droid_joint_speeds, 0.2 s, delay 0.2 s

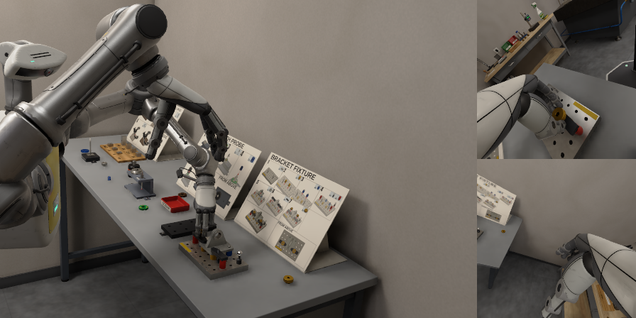R joints 15 109 34 103 -72 96 -153, 399 -396 541, 0 0 -100, 100 0 0, 104, tips 9 -10 133, 25 112 135, 7 113 135, -11 113 131. L joints 82 69 -97 113 121 -38 -56, 549 207 79, 1 1 -100, 7 100 1, 22, tips 16 -32 134, 26 -71 136, 6 -70 135, -11 -43 69. Torso joints 768. Base. Camera 276 -1263 815, 24 92 -31, 97 -23 7

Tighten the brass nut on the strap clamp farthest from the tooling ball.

[0.01, 0.02, 0.01, -0.02, 0.02, 0.01, -0.01, 0.00, 0.000, 0.000, 0.000, 0.000, 0.000, 0.000, 0.000, 0.000, 0.000, 0.000, 0.000, 0.000, 0.04, -0.52, 0.16, -0.52, 0.00, -1.37, -1.50, 0.94, 0.000, 0.000, 0.000, 0.000, 0.000, 0.000, 0.000, 0.000, 0.000, 0.000, 0.000, -0.005, -0.010, 0.000, 0.000, 0.00]
